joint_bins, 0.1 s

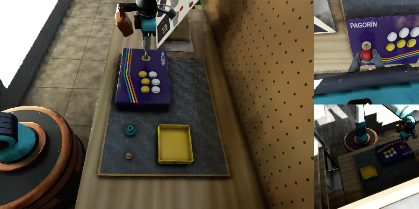R joints -2 8 92 0 79 -168, 742 28 138, 0 0 -100, -17 -99 0, 33. Camera 539 -540 600, 25 50 -83, 93 -35 8

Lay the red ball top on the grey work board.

128 128 128 128 128 128 54
